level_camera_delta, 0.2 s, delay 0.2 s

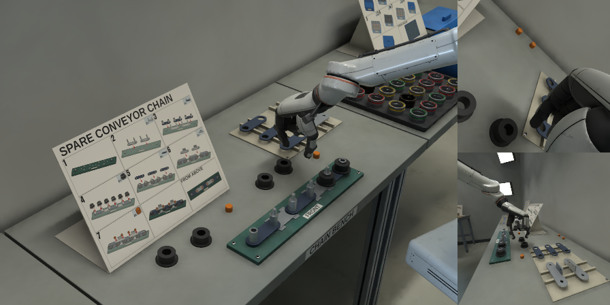R 211 886 1426, 13 98 13, -70 0 71, 34, tips 21 28 176, 22 105 178, 9 62 105, -14 57 94, -30 55 84. Base. Camera 968, 2 54 84, 100 -3 0

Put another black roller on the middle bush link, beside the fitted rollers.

R472517505499495502500t500500500i500499500m500500500r500500500l500500500
